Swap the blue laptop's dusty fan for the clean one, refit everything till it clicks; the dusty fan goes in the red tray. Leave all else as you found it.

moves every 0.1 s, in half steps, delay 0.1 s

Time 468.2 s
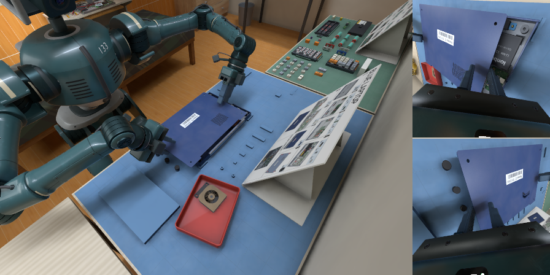C549 R470632360536583543553444563031e387603302 L515631413463582457553557563031e496586501

R527514537 L522514534
R513508520 L509508514
R506502509
hold
R502498501503500500500
hold
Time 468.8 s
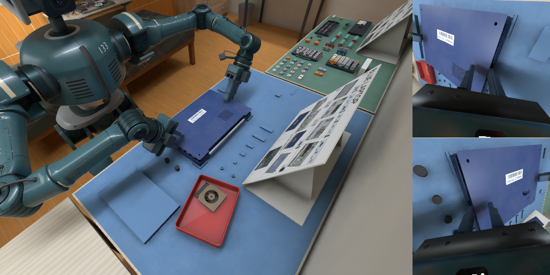C549 R474634365537583543553443563031e391605304 L519633418463582457553557563031e495587503

R502498501501500498500
L497498498
hold
hold
R502506504502500501500 L497504498500500503500
R502512504503500502500 L497510498
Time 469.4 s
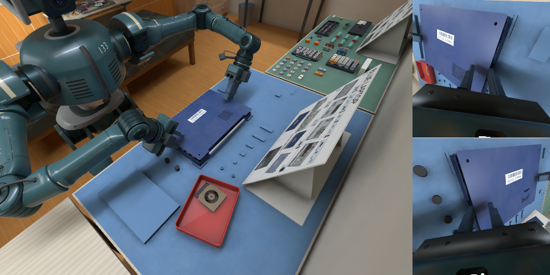C549 R474634365536582543554443563031e391605304 L519633418463582457553557563031e495587503

R500514503 L497512498500500503500
R500510503 L497508498
R502508504501500498500 L498504496
R503506502500500497500 L500504497498500499500
hold
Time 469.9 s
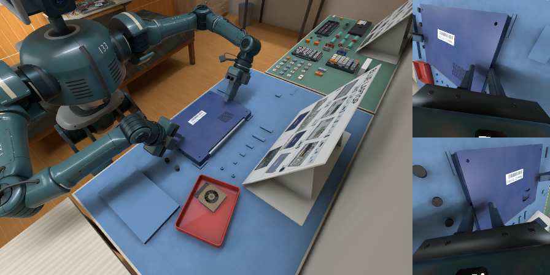C549 R474637365536582544554443562031e391606304 L519635418462582458553557563031e495587502

R500500503 L494500498
R499500502 L494500498
R499500502 L494502498
R497500498 L499502502
R494500495 L504502505
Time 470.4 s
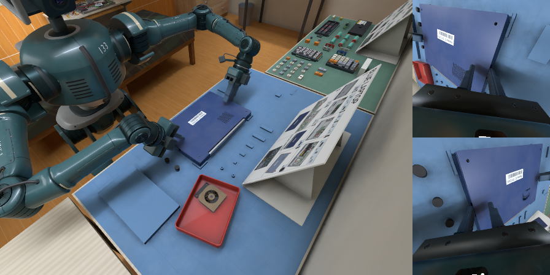C549 R474637365537582544554443562031e390606304 L519636418463582457553557563030e495587503

R493500492 L507500508
R494500491 L508498509498500499500
R494490491498500499500 L508490509
R494478491 L508478509
R494464491 L507464508
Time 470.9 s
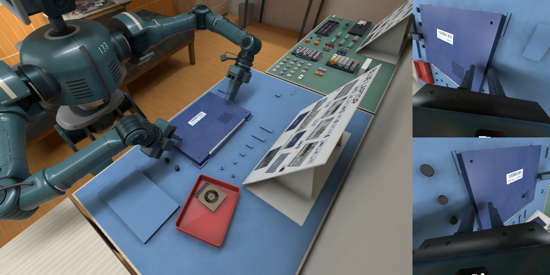C549 R472636363537582543553443563031e388606303 L520635420463582457553557562030e495587503

R494458491 L505458506
R496472495 L504470505
R498490499
hold
hold
hold
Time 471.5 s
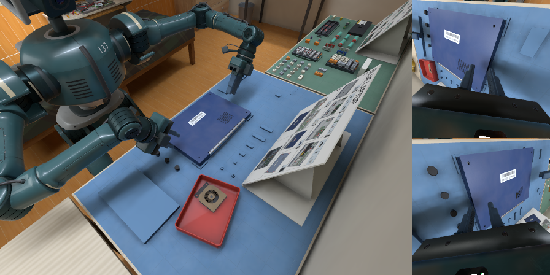C549 R471629362537582543553443563031e388603302 L521628421463582457553557562030e494586504

R500500500
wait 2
R478500476491500508500 L482492477505500496500
R454498451481500516500 L463484453509500492500
R439498435475500521500 L444484431511500488500e518486469
R434502431472500524500 L437494421514500488500e525482459
R432506427468500526500 L433500416514500488500e532482444
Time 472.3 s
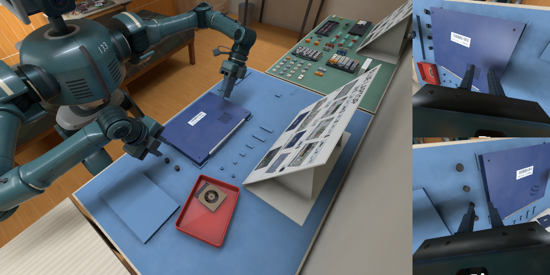C549 R459629350525592529560462570031e382596299 L511626408469588464557548567030e498584498

R431506424468500526500 L431500414514500488500e534480431
R430504426469500525500 L430500416514500488500
R431502429471500526500 L430500416515500486500
R444500441475500521500 L429502415514500488500
R459500457481500516500 L431502414514500488500
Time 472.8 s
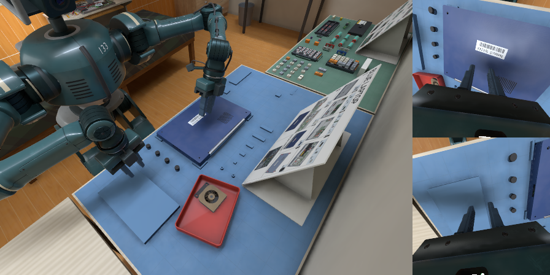C549 R442629332504600504565494576031e375589296 L492626386480595477562530572030e507578474

R479500477 L431502414516500489500
R494500491 L430504416516500489500e498466372
L432506417514500488500
R500500500 L432508417513500485500
L432520420515500486500
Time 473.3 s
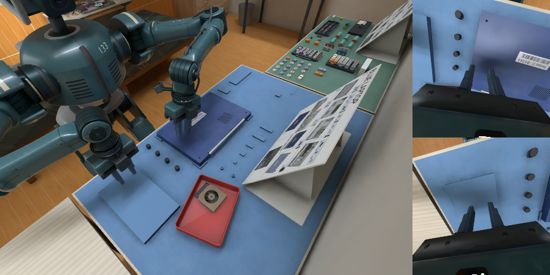C549 R439629329500600500565500576031e374588296 L474628364492599491564512576030e505571440

L436532425514500488500
L455540447512500491500
L476542472508502493500
L491538488e489510477
L497534498
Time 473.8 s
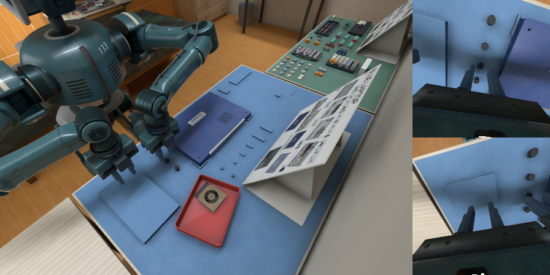C549 R439629329500600500565500576031e374588296 L464636352500600500565500576030e497573420

L500524500
L502518501
hold
hold
hold
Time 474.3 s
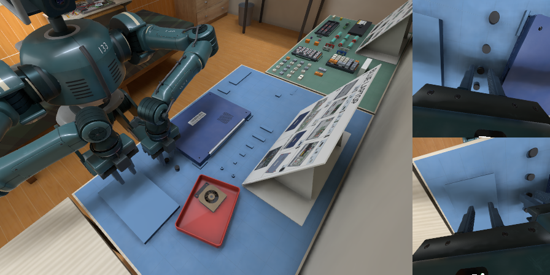C549 R439629329500600500565500576031e374588296 L464641352500600500565500576030e497575419

L500500500500500500470
hold
hold
hold
hold
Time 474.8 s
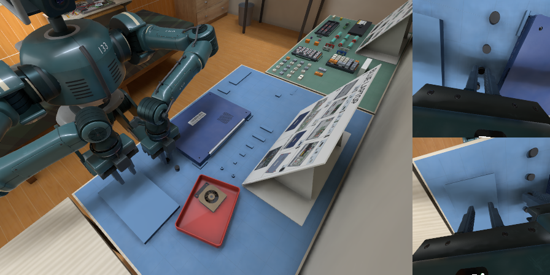C549 R439629329500600500565500576031e374588296 L464641352500600500565500576015e497575419

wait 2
L500496500
L500488500
L500478500
L506466505
L516450512
R511496506 L537448527
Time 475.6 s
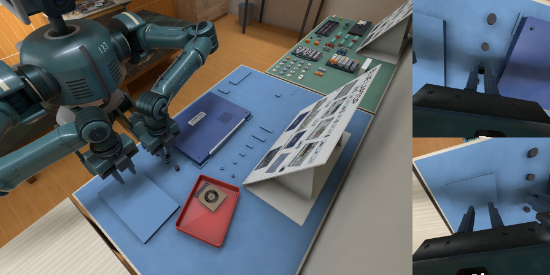C549 R439629329500600500565500576031e374588296 L465634353500600500565500576015e498572421

R534490515 L564462545e525480561
R558488526 L583480559e530490577
R573492532 L588490563e529498581
R581498535 L587496564
R584502537 L587498564
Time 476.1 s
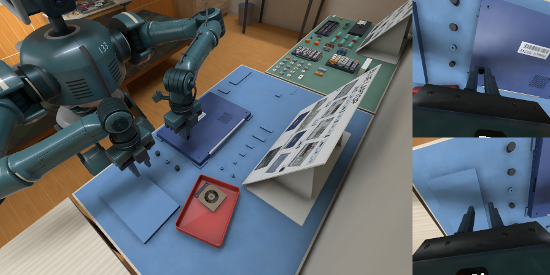C549 R454627335500600500565500576031e389587301 L486628368500600499565501576015e505570441

R583514536 L587500564
R578528535 L588500563
R561538528 L588500563e504504568
R540538517 L587500564501498498500
R520536507 L587500564
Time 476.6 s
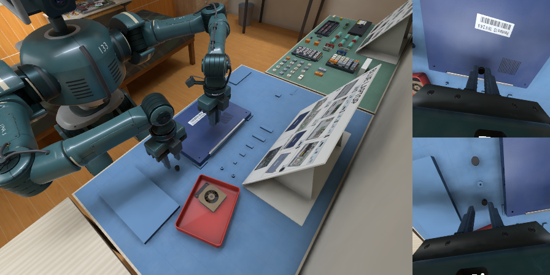C549 R472634343500600500565500576031e405589311 L509628384500600499565501576015e507572460

R506534502 L586502561
R502530501 L588504563
R500522500 L587506564e496504539
R500512500 L576510556e497504528
L555512540501500498500
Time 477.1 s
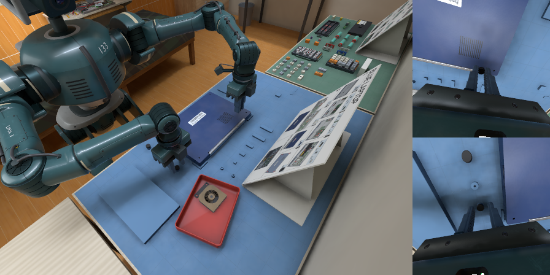C549 R473641343500600500565500576031e406592311 L531629400500600499565501576015e507575472

L532514524
R500500500 L513508510
hold
hold
hold
hold
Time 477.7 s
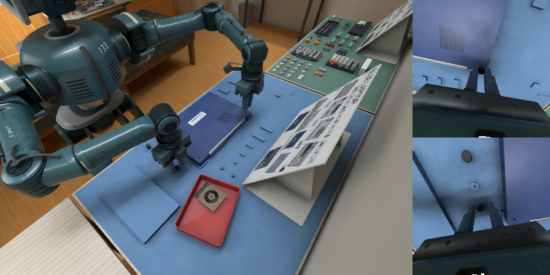C549 R473641343500600500565500576031e406592311 L535631403500600500565500576015e507576473

R500500500500500500469
hold
hold
hold
hold
hold
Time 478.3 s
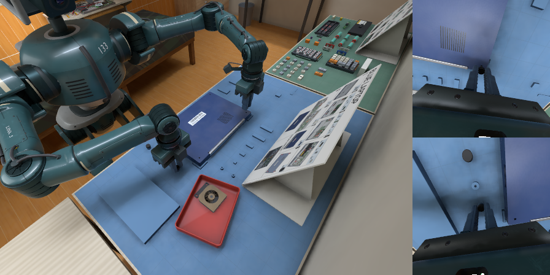C549 R473641343500600500565500576015e406592311 L535631403500600500565500576015e507576473

R500498503
R500496503
R500488503
R500478503
R506462505
R515446506
R539450514
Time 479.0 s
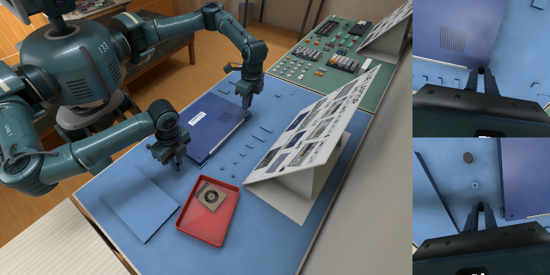C549 R473635343500600500565500576015e407589312 L535631403500600500565500576015e507576473

R571470525
R581490532499500502500 L502500501
R567504527
R541506515
R516504505
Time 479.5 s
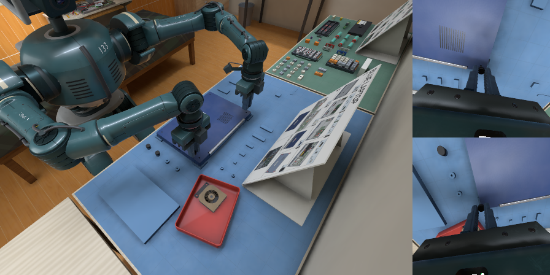C549 R490630350499600500565501576015e420585327 L536631404500600500565500576015e507576473

hold
hold
hold
hold
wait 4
R500516500 L502516497
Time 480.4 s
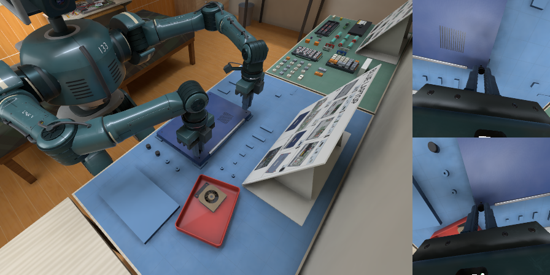C549 R490630350500600500565500576015e420585327 L535631403500600500565500576015e507576473

R500528500 L504530495
R501528498 L502528497
R502518501 L500518500
R500514500 L500514500
R500516500 L500518500
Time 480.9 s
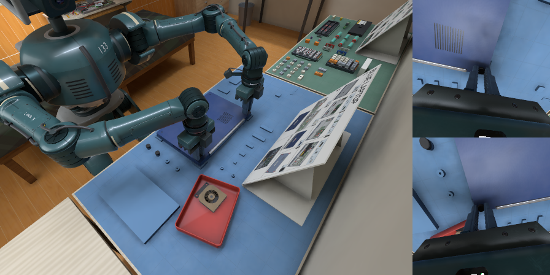C549 R491635350500600500565500576015e420588327 L536636403500600500565500576015e507578473

hold
hold
R500518500 L500504500
R500522500 L502490501
R500522500 L501476498
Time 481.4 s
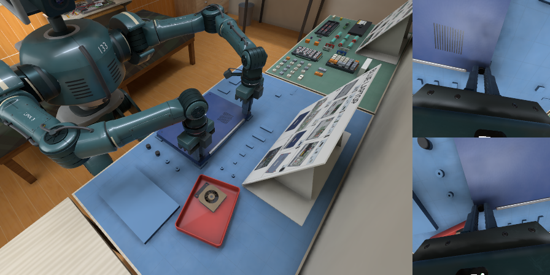C549 R491636350500600500565500576015e420588326 L536635403500600500565500576015e507578473

L501468498
R499510502 L501478498
R499504502
R499502502
hold
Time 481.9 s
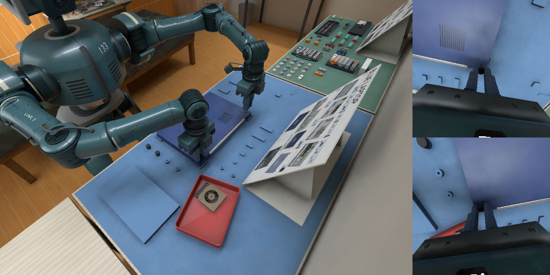C549 R491636349500600500565500576015e420588327 L536630403500600500565500576015e507577472

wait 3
L500516500
L499532502
L499530502
L500518500
L500514500
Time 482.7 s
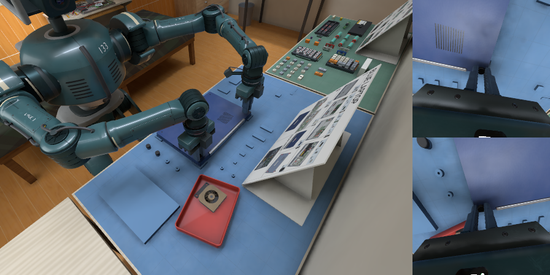C549 R491636349500600500565500576015e420588327 L536635403500600500565500576015e507579473

L500516500e499496502
L502518501e499496502
Le500502500
hold
hold
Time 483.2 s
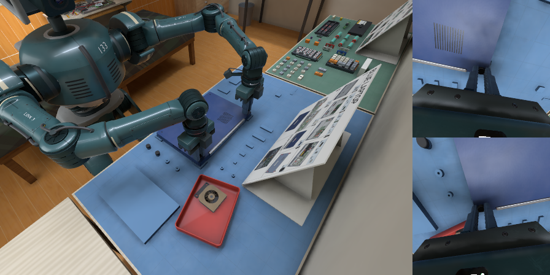C549 R491636350500600499565500576015e420588327 L536636403501600500565500576015e507578473

R499502502502500501515 L502504501
R499500502 L502490501
R500488500 L500476500
R500474500 L498466499
R500480500 L500478500
hold
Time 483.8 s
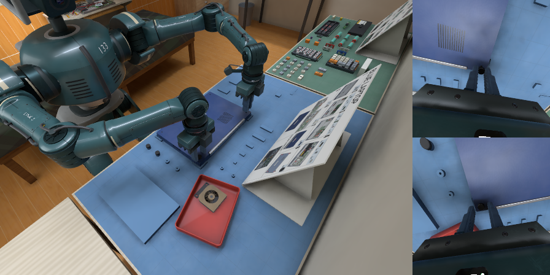C549 R491633350500600500565500576030e420586327 L536631403500600500565500576015e507576473

L500500500
hold
hold
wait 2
R500500500500500500470 L500516500
R500502500 L500530500
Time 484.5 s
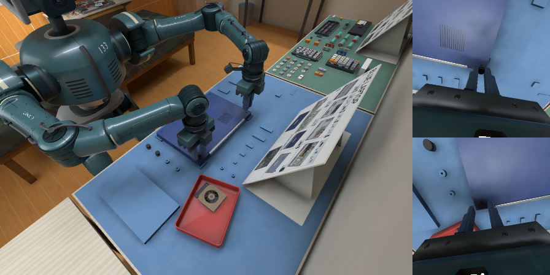C549 R491633350500600500565500576025e420586327 L536631403500600500565500576015e507577473

R500508500 L499528502
R500516500 L500518500
R500522500 L500514500
R500522500 L500516500
R500518500 L500514500
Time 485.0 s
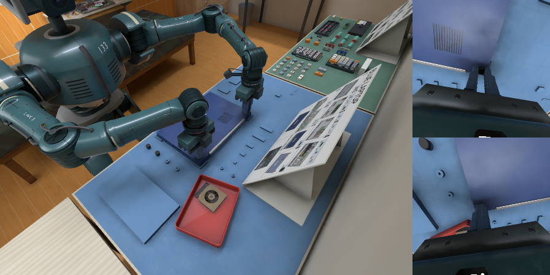C549 R491636350500600500565500576000e420588326 L536636403501600500565500576015e507579473

R500514500
R500494500
R500472500
R501470498
hold
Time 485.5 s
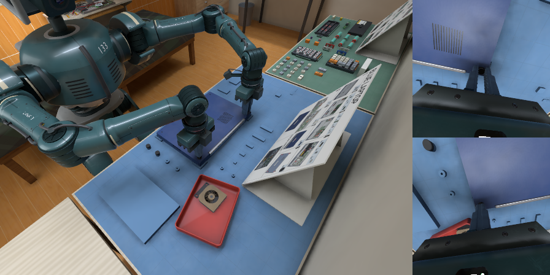C549 R490632350500600500565500576000e420586327 L536636403501600500565500576015e507579473

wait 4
R503502500
hold
hold
hold
L500516500
L500522500
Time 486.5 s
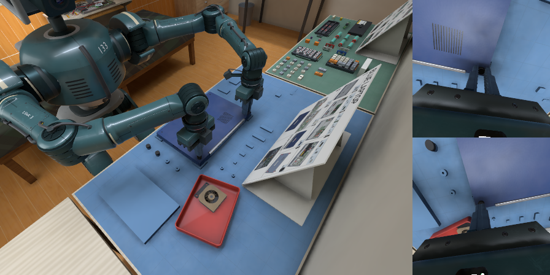C549 R491632350500600500565500576000e420586327 L536636403501600500565500576015e507579473

hold
hold
L500512500
L500504500
L498502499
hold
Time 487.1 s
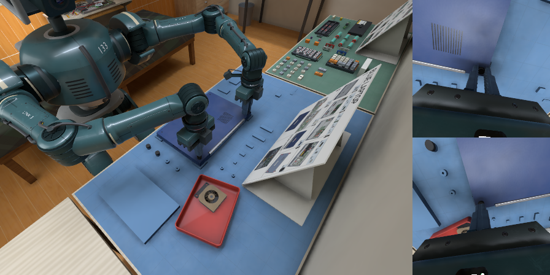C549 R491632350500600500565500576000e420586327 L536637403500600500565500576015e507579473

hold
R471492489500500500530 L500502497499500502515
R439488475 L500500497
R419488462 L501490498
R411494462 L497478498
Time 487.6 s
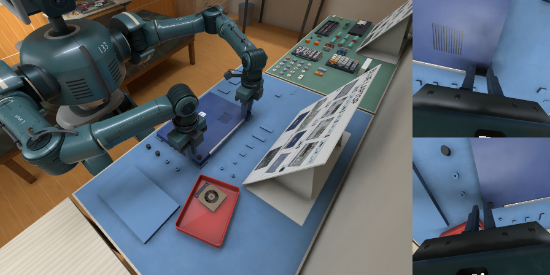C549 R480630345500600500565500576020e412586317 L536636403500600500565500576030e507579473

R409498462 L477470491
R407500461 L453472483e498484499
R405500460 L430480471e499480492
R406500463 L413488463
R407500461 L404494461
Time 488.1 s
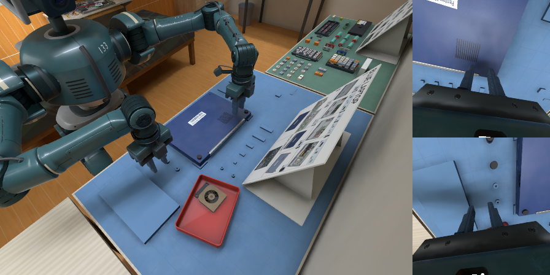C549 R456630336500600500565500576030e391587302 L522630397500600500565500576030e507575471

R409500462 L404496461
R424500469 L404500461
R447500478 L404500461
R471500489 L406500463e500482453
L406500463
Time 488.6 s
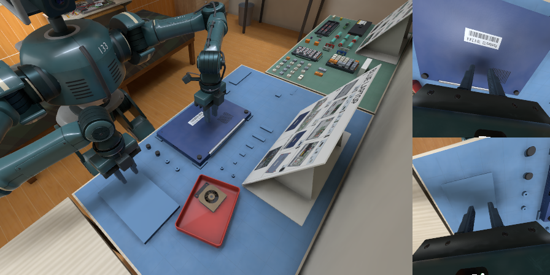C549 R439630329500600500565500576030e374588296 L496630388500600500565500576030e507573462

L404500461
L405500460
L405500460
L404500461
L404502461499502502500e481486424
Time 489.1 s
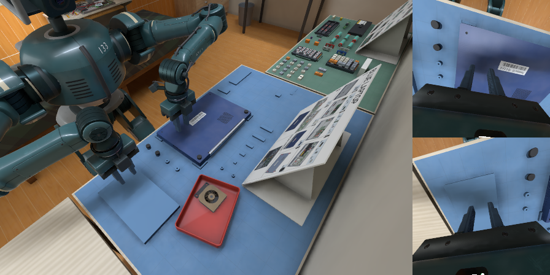C549 R439630329500600500565500576030e374588296 L471630378501600500564499576030e506570444

L404506461e475486419
L406510463
L410516463
L433522473
L457528484
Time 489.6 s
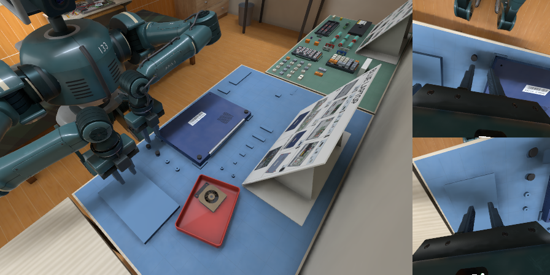C549 R439630329500600500565500576030e374588296 L448634369501600500565499576030e498568424

L480532493
L494532498
L500526500
L502518501
hold
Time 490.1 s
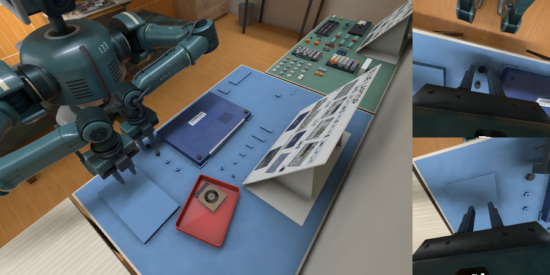C549 R439630329500600500565500576030e374588296 L446641368500600500565500576030e497572421

L500502500
hold
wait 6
L500500500500500500470
hold
hold
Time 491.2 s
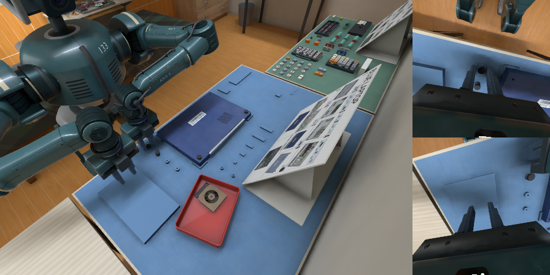C549 R439630329500600500565500576030e374588296 L446641368500600500565500576016e497572420

hold
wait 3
L500496500
L500488500
L500478500
L505466504
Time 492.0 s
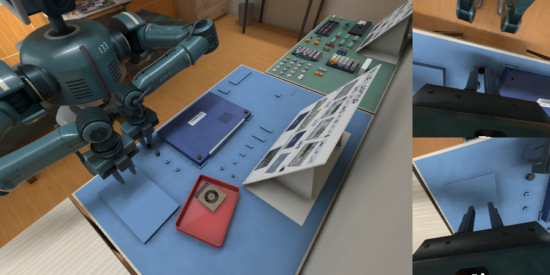C549 R439630329500600500565500576030e374588296 L446640368500600500565500576015e497571421

L512450514e507468528
R507494515 L528450533
R520488540 L547462557
R536488566 L564478575
R546494586 L569488581
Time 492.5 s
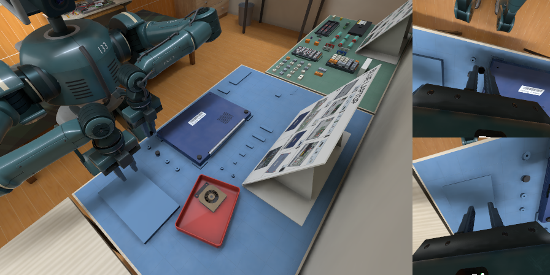C549 R442628334500600500565500576030e381587298 L453629377500600500565500576015e503566437

R549506596 L567494582
R549522596 L567496582e514508612
R539536579 L569498581e506512616
R525542551 L568500580e498518618
R512542524 L567502582e489524616
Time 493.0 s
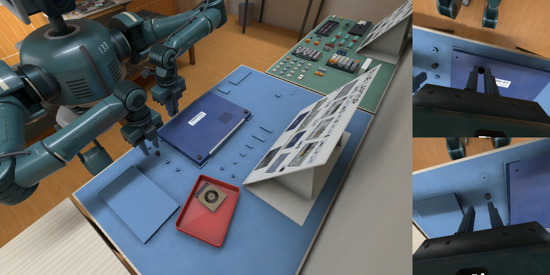C549 R454633356499600499565501576030e401590307 L471627398499600499565501576015e506570468

R504536508 L567500582
R502530501 L568500583
R500522500 L567504582
R500512500 L567504582501498498500
L567506582
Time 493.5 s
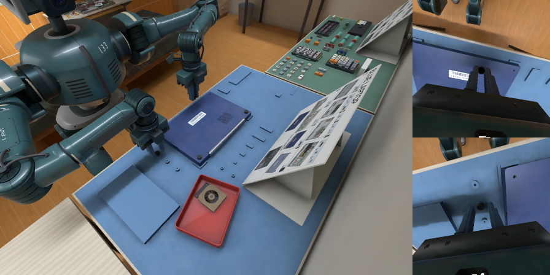C549 R455641358500600500565501576030e401593308 L489628419499600499565501576015e498579497

L559510571
L544514552503500500500
L526512529
L512506511501500498500
L503502502
